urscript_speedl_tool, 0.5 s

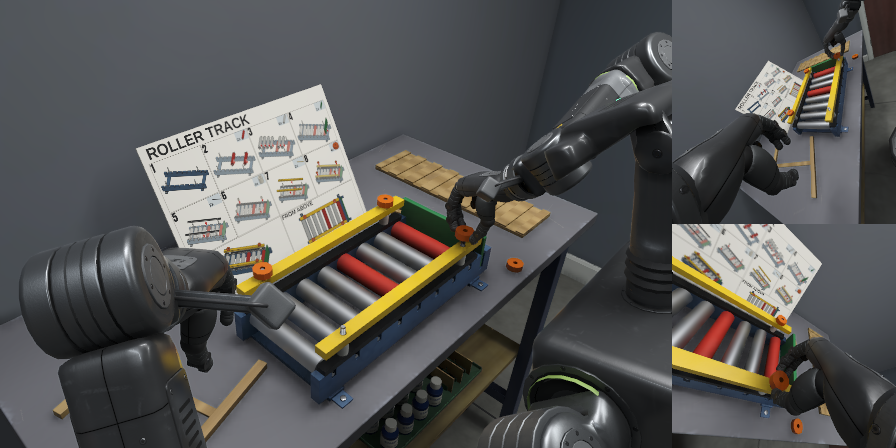R 233 551 795, -5 99 9, -53 -10 84, 23, tips 15 27 124, 23 66 125, 7 65 125, -10 42 56, -22 42 51. L -114 412 403, 1 99 17, -8 17 -98, 38, tips 15 -20 124, 24 -73 125, 6 -73 125, -10 -40 66, -22 -39 60. Base. Camera 693, 1 56 83, 100 -2 0

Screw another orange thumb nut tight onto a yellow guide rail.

speedl(in_tool([-0.002, 0.000, 0.025, 0.00, 0.00, 0.00]), a=5) # right
rq_move(232) # right
set_thumb([0.000, 0.000, 0.000]) # right
set_index([0.000, 0.000, 0.000]) # right
set_middle([0.000, 0.000, 0.000]) # right
set_ring([0.000, 0.000, 0.000]) # right
set_little([0.000, 0.000, 0.000]) # right
speedl(in_tool([0.000, 0.000, 0.000, 0.00, 0.00, 0.00]), a=5) # left
rq_move(153) # left
set_thumb([0.000, 0.000, 0.000]) # left
set_index([0.000, 0.000, 0.000]) # left
set_middle([0.000, 0.000, 0.000]) # left
set_ring([0.000, 0.000, 0.000]) # left
set_little([0.000, 0.000, 0.000]) # left
set_base([0.000, 0.000, 0.000])
